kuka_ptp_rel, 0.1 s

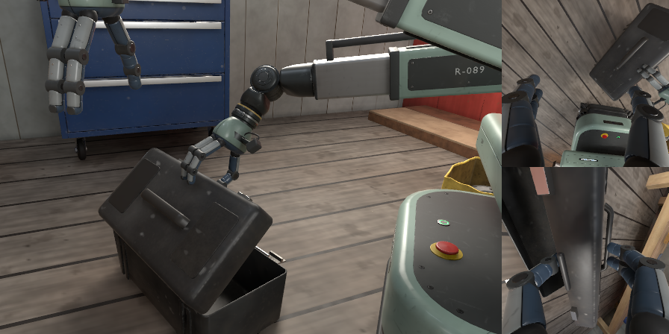R joints -7 81 117 33 -58 -67, 664 14 276, 35 51 -79, 36 70 62, 63, tips 0 -40 145, 12 39 147, -12 41 147. L joints 9 108 234 0 -108 89, 664 267 512, 0 0 -100, 14 -99 0, 126, tips 0 75 145, 12 -74 147, -12 -74 147. Torso joints 42. Camera 300 659 613, 35 -86 -38, -92 -38 3

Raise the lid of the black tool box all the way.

R: PTP_REL {A1 -2.14, A2 1.71, A3 15.8, A4 -4.14, A5 -2.31, A6 4.39}
R: GRIP(42.0)
R: SET_thumb({thumb_x 0.0, thumb_y 3.7, thumb_z -0.5})
R: SET_index({index_x 0.0, index_y -3.5, index_z -0.5})
R: SET_middle({middle_x 0.0, middle_y -4.6, middle_z -0.5})
